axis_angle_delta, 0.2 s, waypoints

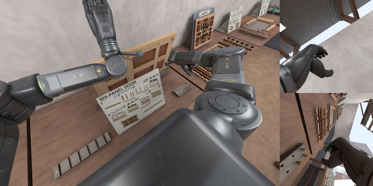R 278 -699 151, -74 -20 -65, 26 -97 0, 15, tips 15 26 124, 15 68 125, 7 44 74, -10 40 66, -21 39 59. L 494 -178 560, 98 -18 1, 2 7 -100, 60, tips 15 -9 124, 21 -84 126, 4 -84 126, -12 -84 122, -27 -87 109. Base. Head -35 55. Camera 50 -43 672, 47 -33 -82, -57 -82 0

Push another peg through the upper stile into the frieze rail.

right position: -0.3 -0.2 -3.9; rotation: -0.20 0.97 0.13 4.8; thumb: 0.0 0.0 0.0; index: 0.0 0.0 0.0; middle: 0.0 0.0 0.0; ring: 0.0 0.0 0.0; little: 0.0 0.0 0.0
left position: 0.0 0.0 0.0; rotation: -0.65 -0.11 0.75 0.1; gripper: 6.0; thumb: -0.1 0.1 0.0; index: 0.0 0.0 0.0; middle: 0.0 0.0 0.0; ring: 0.0 0.0 0.0; little: 0.0 0.0 0.0
base: 0.0 0.0 0.0
